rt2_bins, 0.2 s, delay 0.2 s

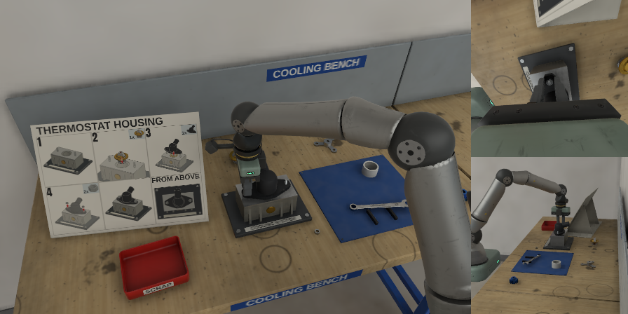R 513 275 951, 0 0 -100, 99 -14 0, 19. Camera -142 477 1657, 73 -19 -66, -26 -96 -1

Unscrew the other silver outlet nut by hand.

0 129 129 128 128 128 129 255
